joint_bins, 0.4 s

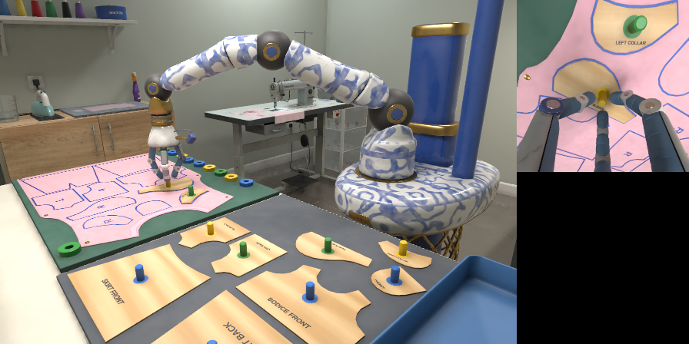R joints 44 56 -6 56 5 67 -50, 483 -450 56, 1 -2 -100, 100 1 1, 25, tips 0 -21 146, 18 10 147, -18 10 147. Torso joints 477. Base. Camera 908 480 386, -61 -73 -32, -76 65 -3

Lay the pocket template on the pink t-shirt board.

109 82 128 202 126 99 141 46 128 128 128 128 128 128 128 128 128 128 128 128 128
